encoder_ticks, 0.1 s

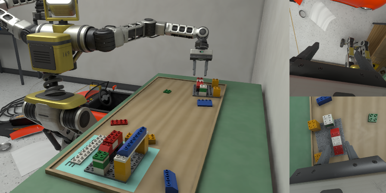R joints 97 17 97 68 53 83 88, 289 -627 913, -44 -9 -89, -20 98 0, 44. L joints 14 113 12 118 123 -101 31, 289 364 1074, 0 0 -100, 0 -100 0, 110. Torso joints 338. Base. Camera -951 -834 1272, 86 36 -37, 38 -92 0
3156,2236,3154,2820,2652,2987,3055,44,2207,3338,2188,3389,3452,895,2400,110,338,0,0,2048

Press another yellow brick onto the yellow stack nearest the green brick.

3201,2218,3138,2970,2657,2921,2921,44,2209,3335,2186,3391,3450,895,2401,110,339,0,0,2048
